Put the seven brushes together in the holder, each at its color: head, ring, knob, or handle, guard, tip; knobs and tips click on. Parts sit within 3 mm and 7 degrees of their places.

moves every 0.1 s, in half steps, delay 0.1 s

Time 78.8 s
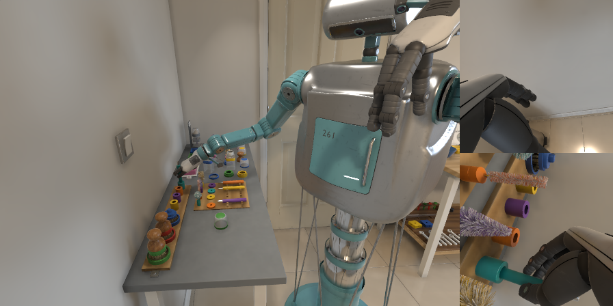C520 R435615495434561544444499417010t516531624i524557626m507557626e543574527 L554514327500600500582500557096t515512623i521394624m504394625e622505302

R502520499
hold
R500500500
hold
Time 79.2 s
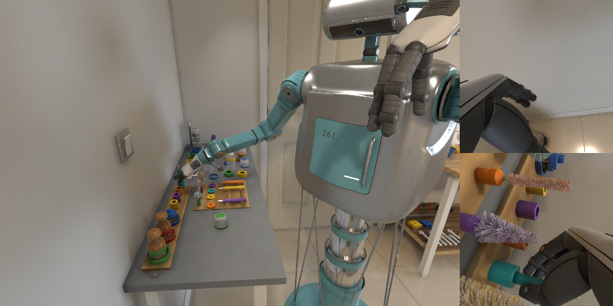C520 R436619494434561544444499417010t516531624i524557626m507557626e543576525 L554514327500600500582500557096t515512623i521394624m504394625e622505302

hold
Rt501506499i499497499m500498499
R500500500500498500500t501500500i500499500m500499500
Rt500499500i500501500m500501500
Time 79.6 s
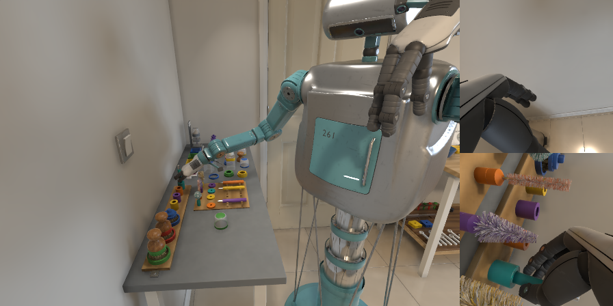C520 R435619495434561544444499417011t516531624i524557626m507557626e543575525 L554514327500600500582500557096t515512623i521394624m504394625e622505302

Rt500499500i500502500m500502500
Rt500498500i500503500m500503500
Rt500498500i500503500m500503500
Rt500494500i500509500m500509500
